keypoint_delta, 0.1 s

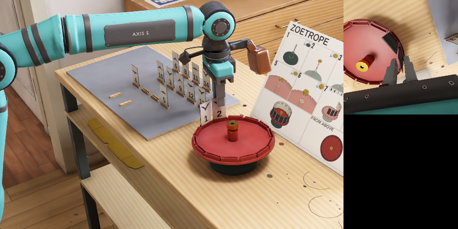R 67 751 1344, 0 100 0, -28 0 96, 16. Camera 888, -4 51 86, 100 8 0

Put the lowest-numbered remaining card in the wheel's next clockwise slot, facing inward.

R494459514499501499502501500
